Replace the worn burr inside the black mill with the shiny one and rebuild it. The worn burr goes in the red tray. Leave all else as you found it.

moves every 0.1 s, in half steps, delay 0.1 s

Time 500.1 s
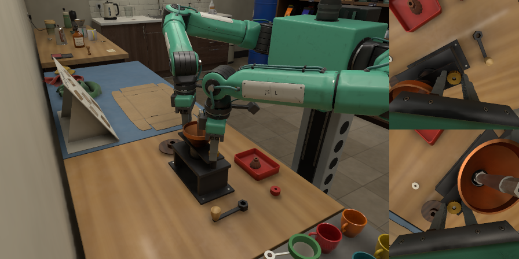C529 R495609443503600495485496401033e484534537 L515610409497600505485504401033e599544364

R501496502497498499500 L503498501502496499500
R501490502493486499500 L503490501505486502500
R500482504490470497500 L504482500510470503500
R500484506487438501500 L506484498511438500500e516496491
R499490507487408505500 L505490496511408495500e511490495
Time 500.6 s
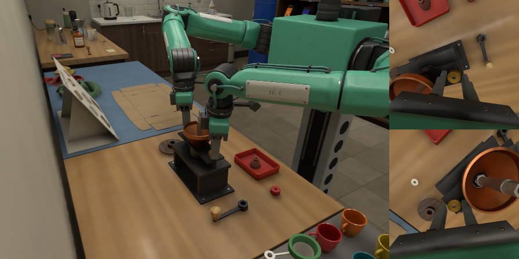C529 R495607443506599490511489401033e483536541 L516607408495599510511510401033e602544362

R499494507489396509500 L503494497511396491500e507494497
R498498505490394513507 L503496497511392489507
R501498502490394513500 L502498499508394488500e499488503
R503498501490394513500e498514496 L503498501508394488500
R501498502491392515500 L502496504508392488500
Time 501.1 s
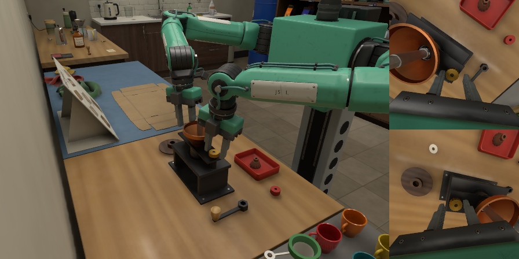C529 R495606444507599488589488456040e482540544 L516607407493599512589511457040e604541362

R501498502491392515500 L501498502507392486500e493490505
R503498501493394514500 L501498502507396486500
R501498502493396514500 L503498501508396488500e494484507
R501500502493394514500 L503498501508392488500
R501498502493392514500e499508498 L503496501507392486500
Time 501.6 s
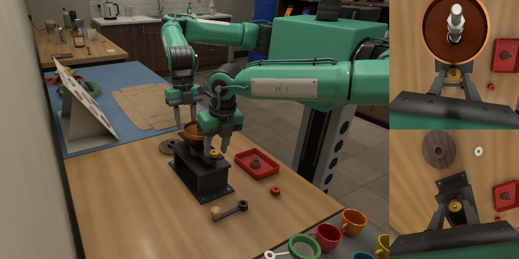C529 R495606444507599488585501553040e481544544 L516607407493599512585499553040e604537363

R503498501492394512500 L501498502507394486500
R503498501492394512500 L501500502508394488500e494484507
R501498502491392515500 L503500501508394488500
R501498502491394515500 L503498501508394488500e494486507
R503498501493394514500 L501496502507392486500
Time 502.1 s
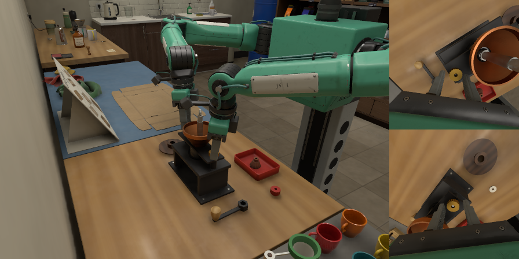C529 R494606444506599488500512599040e481547544 L516607407493599512500488599040e604532364

R503498501493394514500 L501498502507394486500e491480510
R504500498492394512500 L502500504508394488500
R504504498493394514500e500508494 L500502504508394488500e492480512
R504508498493392514500 L500508504508392488500
R502510499493398514500 L500510504508398488500
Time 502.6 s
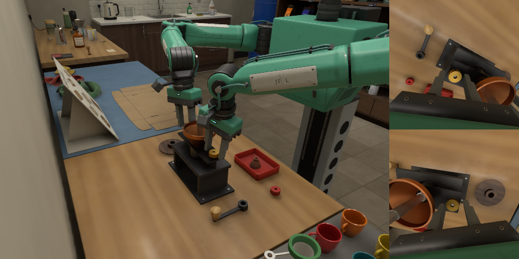C529 R495607443507599488415512551040e481549543 L516608408493599512415488551040e602526367

R501510497493426509500 L502510506505426491500e489490509
R501508497496456506460 L502506504502456495460e490490508
R502502499499480503500 L502502504501480497500
hold
hold
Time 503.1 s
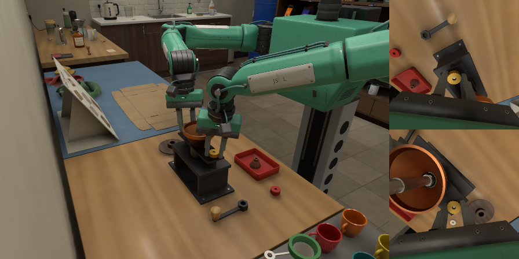C529 R496609443507599488401509514028e481551543 L515610409493599512401491514027e601524368

R496500502500508500500 L504500500500508500500
R499500503506548498500 L503500501495548504500
R499500503512592493500 L503500501490590506500e491518499
R499500503513610490500e503486481 L503500501486610508500
R499500503511614491500 L501500502487614510500
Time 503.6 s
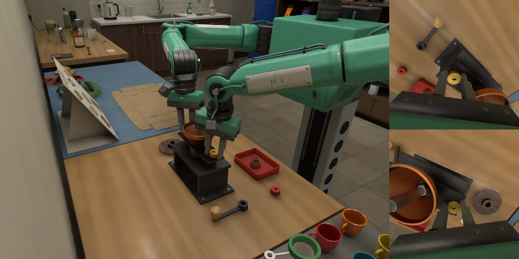C529 R496609443504600491423509564028e481549541 L515610409496600509424491564027e599526368

R499500503512616493500 L501500502490614506500
R499500503510618494500 L501500502491614506500e491520499
R499500503507616495500 L501500502493614505500
R501500502504616494500e502490495 L501500502496614506500e498522494
R501500502504616494500 L501500502496612506500
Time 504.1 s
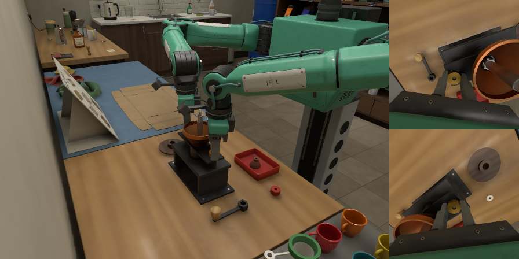C529 R495609443503600495520504598027e482546538 L516610408498600505521495598027e599532367

R501500502504614494500 L501500502496612506500e500524494
R501500502506616493500 L502500504496614506500
R501500502505614491500 L502500504497614508500e498518496
R501498502505614491500 L502500504497614508500
R501498502506614493500 L502500504497612508500e497514499
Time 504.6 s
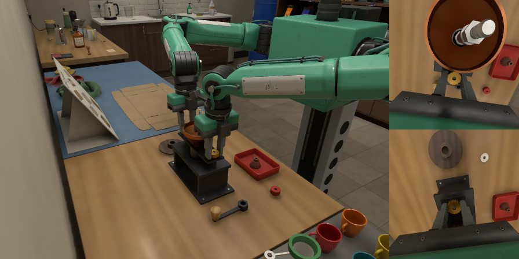C529 R495609443502600495596499529027e482544538 L515610408498600506596500529027e599537366

R501498502505614491500e503486492 L502500504497614508500
R501498502503614492500 L502500504495616509500
R501498502503614492500 L502500504497614510500
R501498502503614490500 L502500504497614510500e504520494
R501498502503614490500 L502500504497612510500
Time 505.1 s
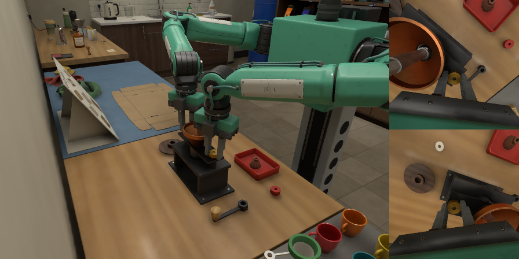C529 R495609443502600495572496430027e483540538 L515610408499600504571504430027e599540365

R501498502503616490500 L502500504499614507500e501512497
R503498501503614490500 L503500503499614507500
R503498501501606493500 L503500503499606507500
R503498501500566496500 L503500501500566504500e501512497
R501498502501524497500 L503500501501524502500
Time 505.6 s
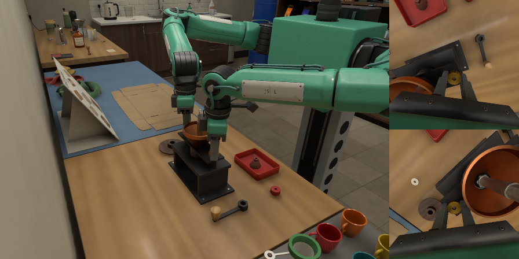C529 R495610443502600495487495401027e483537537 L515610409498600504487504401027e599543364

hold
hold
R501498502500500500510 L503500501501500502510
R503498501500500500506 L503500501501500502506
L501498502
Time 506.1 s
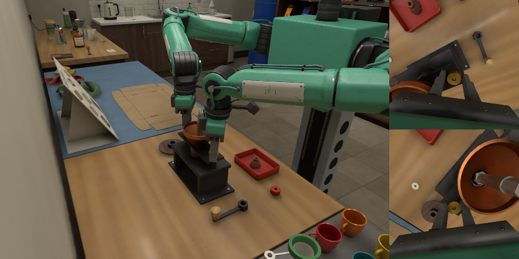C529 R495610443503600495485496401033e483537537 L516610408497600504485504401033e599543364

hold
R501496502498498501500 L501496502502496499500
R501490502493486499500 L503488501505486502500
R502482504488468498500 L504482500510468503500
R500484506487436501500e496508521 L506482498513436499500e514496492
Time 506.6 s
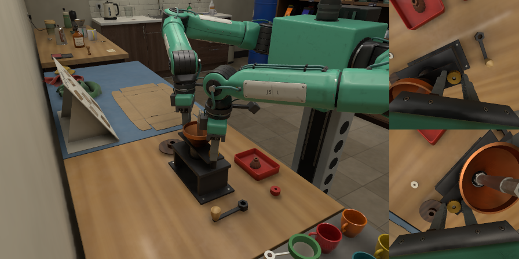C529 R495608443505600491496492400033e482538540 L516608408496600508497508400033e601543363

R499488507487404505500 L505488496513406495500e511492495
R498494505489392509500 L503494497511392491500e507494497
R500498504490390513507 L502498499511388489507
R501498502491388515500 L502500499508388488500e497488503
R501500502493390514500 L503500501507390486500
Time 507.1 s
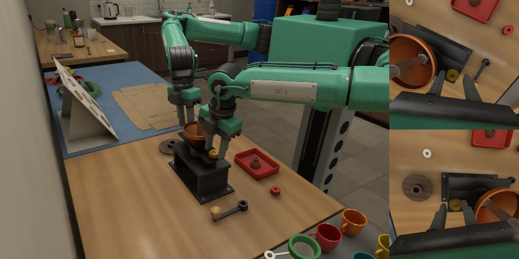C529 R495606444507599488581488443040e481542543 L516607407493599512581513443040e604540362

R503500501495388515500 L500498504503388486500e486478512
R504504498500390515500 L500504504500390485500
R503508497502388514500e502504473 L500508504497388486500e477480518
R504512498503394514500 L502512504497394486500e473480519
R504510498502420510500 L502508504498420490500
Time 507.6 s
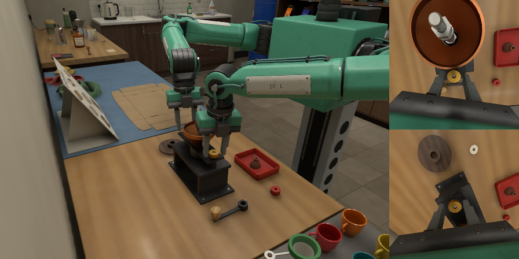C529 R495608443503600494591499540040e482544539 L516609408497600506591500540040e600534366

R504506498500452504460 L500506504500452496460
R504502500500478500500 L500502504500478500500
R503500501500494500500
R503498501
hold
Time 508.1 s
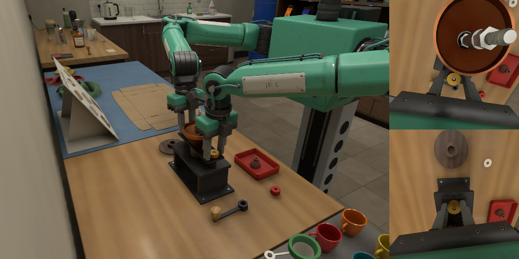C529 R495609443503600495580501560027e482544538 L515610409497600505580499560027e599534366

hold
R503498501500508500500 L503498501500508500500
R503498501501544497500 L503498501499544503500
R503498501502584495500 L503500501497584503500e498518496
R503498501504602494500 L503500501496602506500
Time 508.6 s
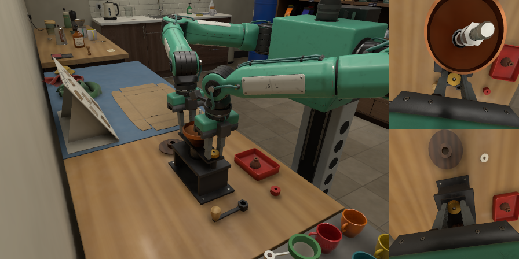C529 R495609443502600495595500531027e482544539 L515610409498600506595500531027e599536366

R502498499505604491500 L503500501495604509500e497512499
R502498499505606491500 L502498499497606508500
R502498499503606492500 L500498500497606508500
R502498499503606490500e501492497 L500498500497604510500e501512497
R502498499501604491500 L500498500497604510500
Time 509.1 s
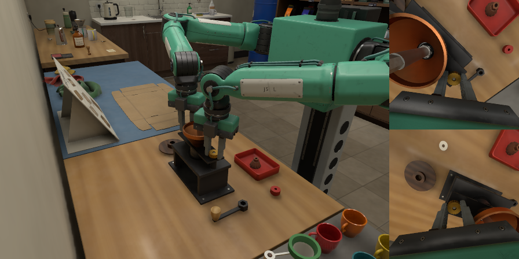C529 R495609443502600496577496437027e482541537 L516610409500600505578503437027e598539365

R500498500501604491500 L500498500497604510500
R500498500501598491500 L501498502499598509500e506516493
R500500500500564494500 L501498502500564506500
R503500501499526498500 L501498502502526504500
hold
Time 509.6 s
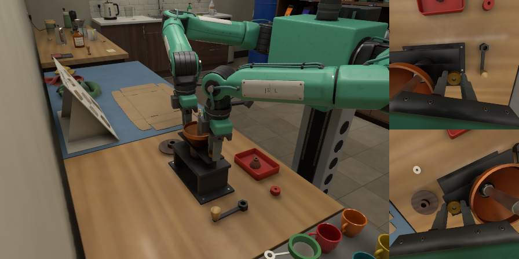C529 R495609443503600495523495403028e483539537 L515610409498600505524505403028e599541364

hold
R503498501499504498510 L501498502500504500510
R503498501499504498505 L501498502501504502505
hold
L502498506500502500500
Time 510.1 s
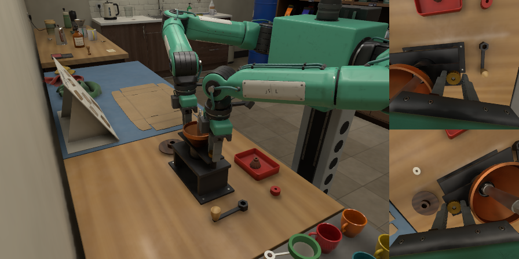C529 R495609443503600496523495403028e483539537 L515610408497600505522505403032e599541364

hold
hold
hold
R502498499495500498500 L502498504505500502500
R502492499491500495500 L502494504509500505500
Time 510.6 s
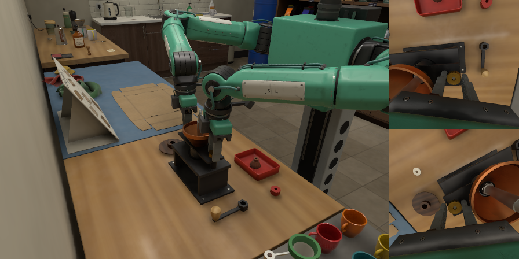C529 R495610443504600494522493403033e482540539 L515610408497600506522507403032e600542364

R501466502 L504468500506500504500
R499440509497500499500 L507440495503496501500e514476497
R494426517 L511426489500476500500e515458500
R486436529501500502500 L516430487498450501500
R475480549503502503500 L525462481497420499500
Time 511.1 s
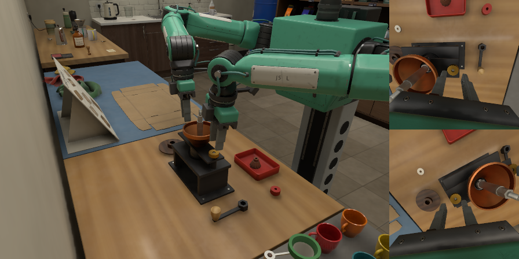C529 R493596446505599491522490403033e483534545 L517596406493599507539510409033e605535363

R462530567505504502521e495510552 L533494474499400498507e529482491
R462574571508502503500 L536520470498392496500e529486491
R465596564508502503500 L536532470498388496500e524496490
R472610554508502503500 L536540472498388496500e519500492
R476612547506504504500 L534542473499388498500e511502495
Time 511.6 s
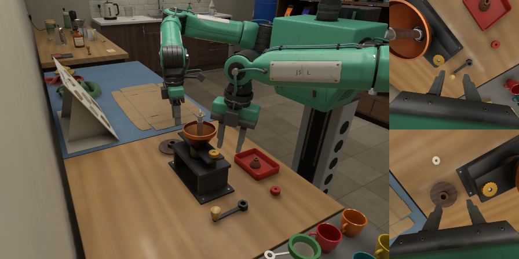C529 R484615463502600497519497402054e481542557 L526601399493600498598506483040e613532360

R481596538 L530546477499388498500e505508496
R488568529503502503500 L527550482501390497500e498514496
R493536516 L523554487503390497500e493516499
R500510504 L517554489503390497500e489518500
L516556491503388497500e487522501
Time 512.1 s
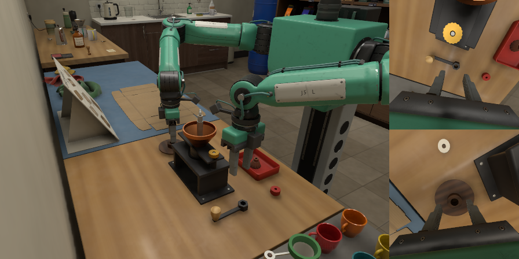C529 R480632469500600500518500402054e480549559 L533616394501600495563503577040e614535359

L517556493504390498500e494528496
L515556494504390498500e496530495
L515556494504392500500e497524497
L513548495503406501500
L511538495503424501500
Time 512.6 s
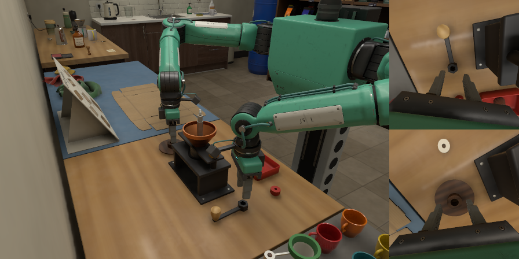C529 R480632469500600500518500402054e480549559 L536631392504600501469500595040e614541358

L506520498500456500500
L502504499500484500500
hold
R501498502
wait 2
R500498500
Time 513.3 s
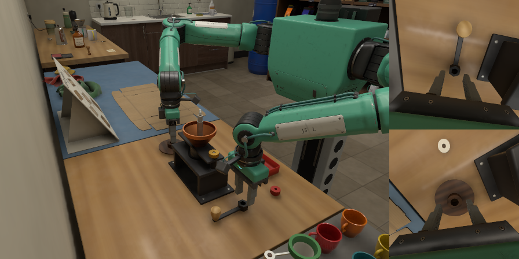C529 R480631469500600500518500402054e480549559 L537634391504600502451500587040e614542357

hold
hold
hold
R501526502
R501550502
R503542501 L501500502
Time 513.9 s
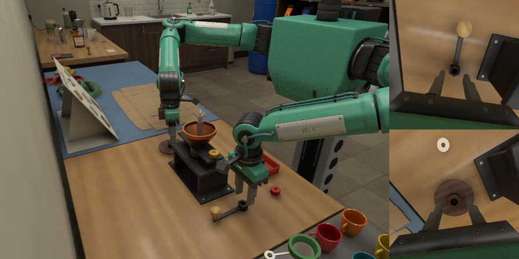C529 R480635469500600500518500402054e480551558 L537634391504600502452500587040e614542357

R502516499500500500460
R503502501500500500460
R503498501500500500460
R503498501500500500464
R502492499
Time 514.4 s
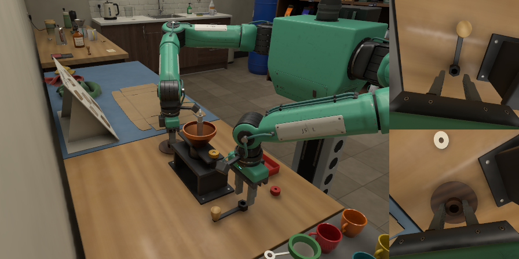C529 R480640469500600500518500402036e480553558 L537634391504600502452500587040e614543357

R502466499
R506436498 L503498501
R512404493
R517384484e505444496
R521376478e507440484
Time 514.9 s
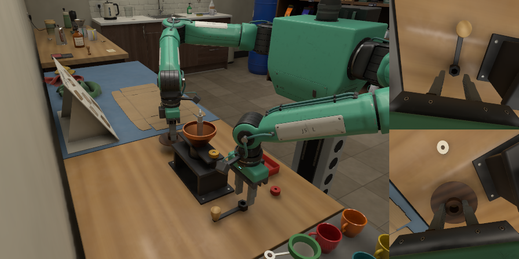C529 R482624468500600500517500402036e481544559 L537634391504600502452500587040e614542357

R526378474500498500500e508446477
R538384465e510448466
R547394455e512448454
R555402445
R561408438
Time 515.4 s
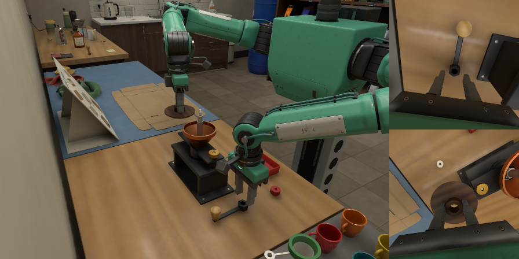C529 R491593458500600500518500402036e484528550 L537634391504600502452500587040e614543357

R565414432
R567426432
R575450424
R579478418500500500500
R568494429
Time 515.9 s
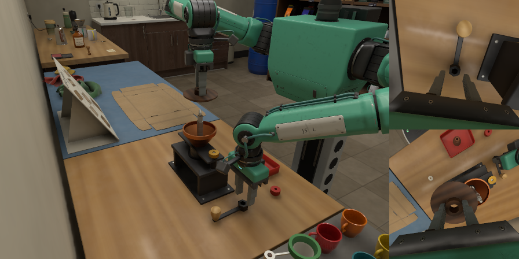C529 R510575438500600500518500402036e491519527 L537634391504600502452500587040e614543357

R552498449
R529498475
R510498494
R503498501
hold
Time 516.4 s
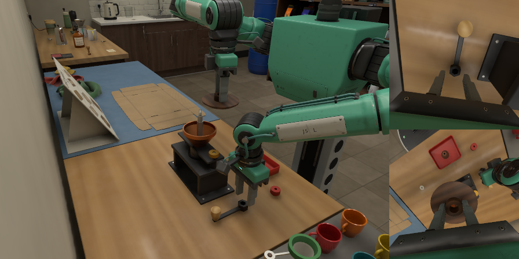C529 R519574428500600500518500402036e494519518 L537634391504600502452500587040e614543357

hold
hold
hold
hold
R500498506
hold
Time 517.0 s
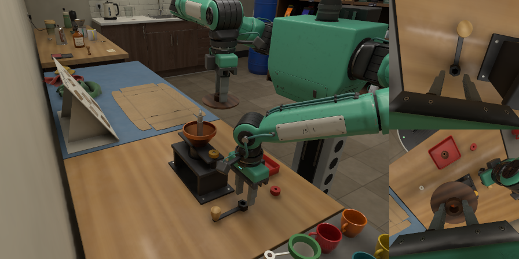C529 R520575428500600500518500402036e494519518 L537634391504600502452500587040e614543357

hold
hold
R467500498
R436506491
R432520491
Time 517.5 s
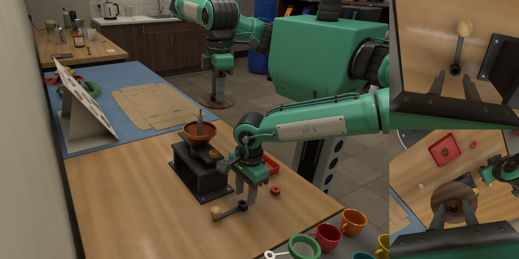C529 R513575427500600500518500402036e493520519 L537634391504600502452500587040e614543357

R448534493
R471552497
R494562500e491530495
R502546504e496518495
R502522504
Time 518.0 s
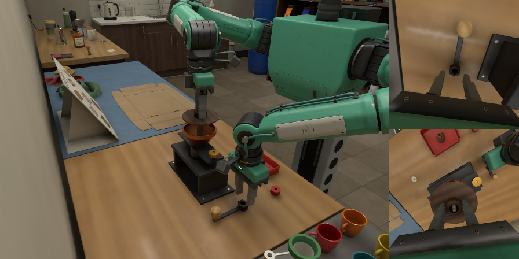C529 R505588425500600500518500402036e491527518 L537634391504600502452500587040e614542357

R502510504
R502508504
hold
hold
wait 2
R501514502 L501514502
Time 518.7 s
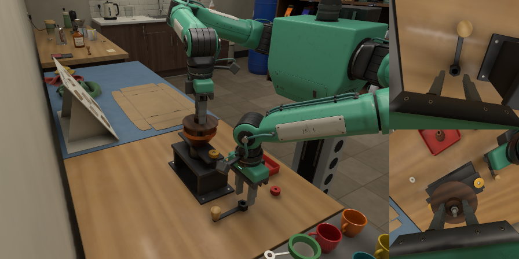C529 R505590425500600500518500402036e491528518 L537634391504600502452500587040e614543357

R501526502 L499528503
R501524502 L499536503
R499510503500500500518 L501532502e488516503
R502502504 L503522503e489506505
L503508503498500501460e491502504
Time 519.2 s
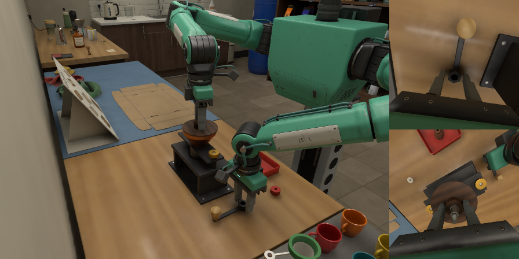C529 R505595425500600500518500402054e490530518 L537642391504600502452500587040e612546358

R502498504 L501500502e494504502
hold
hold
hold
hold
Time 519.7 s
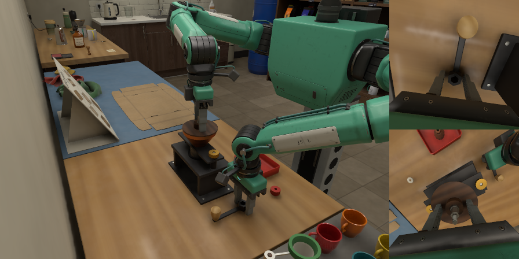C529 R505595425500600500518500402054e490530518 L537643391504600502452500588032e612546358

hold
hold
R502492504
R502464504
R502436504 L501492502
R502422516 L500466504
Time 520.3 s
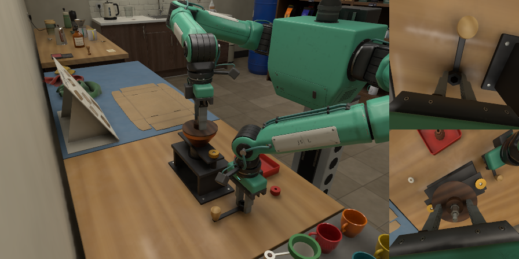C529 R505590426500600500518500402054e491527519 L537643391504600502452500588025e612546358

R505426535 L497432508
R510460572 L487400516499500503500
R513502602500500500484 L477380524e494444511
R512546610 L470372532e483438518
R512580599 L465376536498500501500e477444522
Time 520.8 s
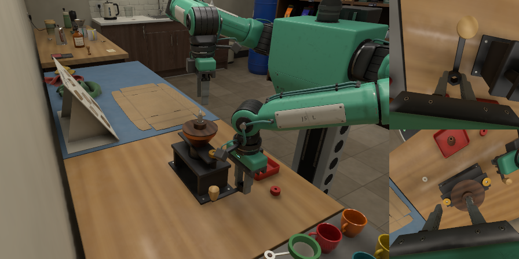C529 R507581442499600500518500402039e487523537 L533619394502600502452500587025e613533359

R512606582 L456386541e464452530
R511612569 L445392550501500502500e450454537
R510614561 L438398555499500503500e443456545
R510616561 L436402560e439458551
R509616559 L431414565499500503500e433466558
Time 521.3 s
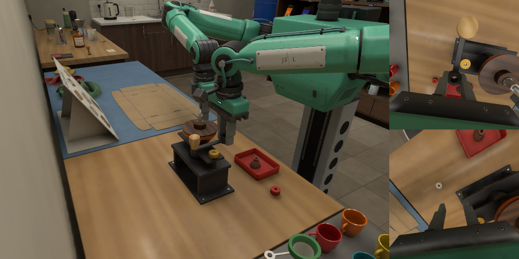C529 R510611462500600500518500402038e482537551 L519590407501600501451500587025e600520370

R508612557 L428430568e429472563
R509598548 L436460560
R506572536 L449484549499500503500
R506538519 L470496527
L491498510
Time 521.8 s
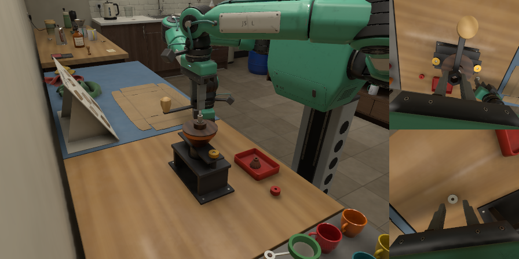C529 R511636475500600500518500402038e480549557 L501578423500600500451500587025e586517383

hold
L504498498
hold
hold
hold
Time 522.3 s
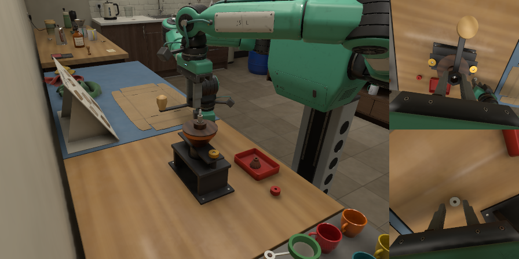C529 R511637475500600500518500402038e480549557 L501578423500600500451500587025e585517383

hold
R504498498
R503498497 L506498498
hold
hold
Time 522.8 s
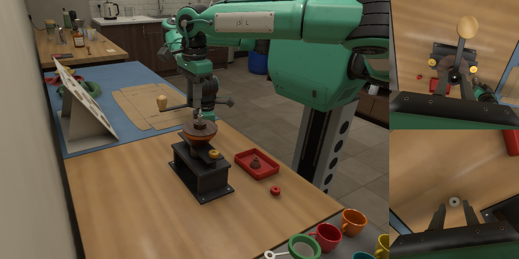C529 R511637475500600500519500402038e480549557 L501578423500600500451500587025e586517383

hold
L520508513503500501500
L537520522506498504500
L534534514508498503500e518516475
L520540503508498503500e508520482
